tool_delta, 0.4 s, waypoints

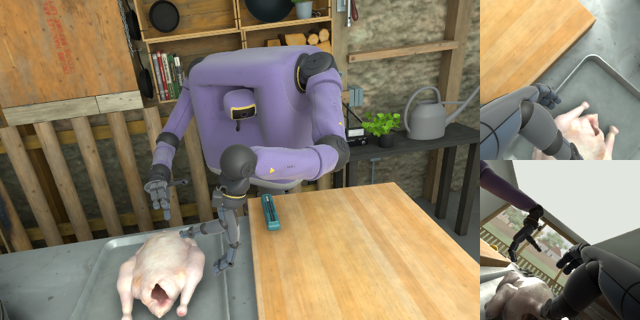R -255 431 733, 18 56 -81, 5 -83 -56, 59, tips 17 3 106, 26 78 107, 7 78 107. L -126 418 531, -84 54 -2, -54 -84 5, 83, tips 17 11 104, 26 -92 107, 7 -92 107. Camera 1448, -5 39 92, 99 11 0

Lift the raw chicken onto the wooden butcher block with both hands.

R497495507500498495501t500500500i500500500m500500500 L497499520499498494500
